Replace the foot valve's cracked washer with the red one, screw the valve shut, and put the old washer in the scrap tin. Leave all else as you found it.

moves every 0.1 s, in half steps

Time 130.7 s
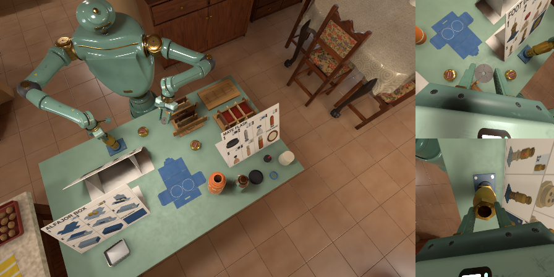C567 R347783371500600500555499417042e284707401 L442750381477584451410500543041e501722461

R499500501501624501500
R499500501501624501500
R499500501501624501500
R499500501501624501500
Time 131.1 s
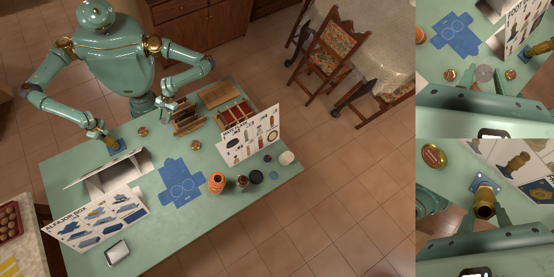C567 R347783371501600499480499402042e282711401 L442749381477584451410500543041e501722461

R499500501501624501500
R499500501501622501500
R499500501501622501500
R499500501501624501500
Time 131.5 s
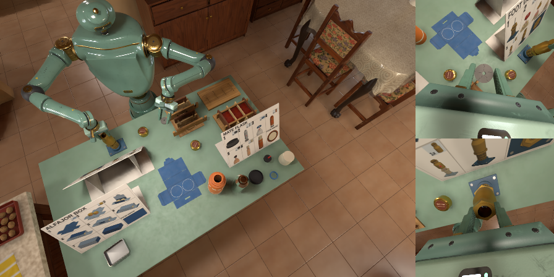C567 R347783371501600499411500454042e281716401 L442749381477584451410500543041e501722461

R499500501501624501500
R497500500503624503500
R497500500503624503500e500530503
R497500500501624501500
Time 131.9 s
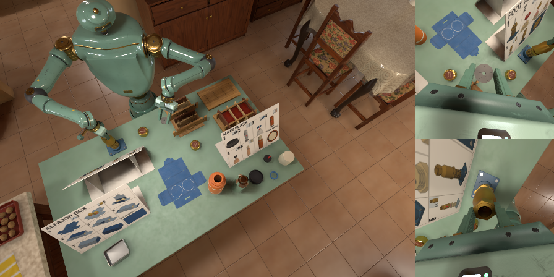C567 R347783371500600500409500541042e281721401 L443749381477584451410500543041e501722461

R497500500500624503500
R497500500500624503500
R497500500501624501500
R497500500501622501500
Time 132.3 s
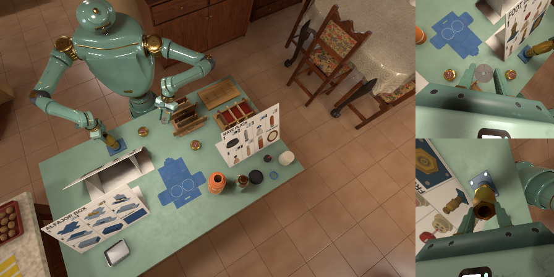C567 R347784371500600499486501599042e281727402 L443749381477584451410500543041e501722461

R497500500501622501500
R497498500501616501500
R497498500501600501500
R497498500501560501500
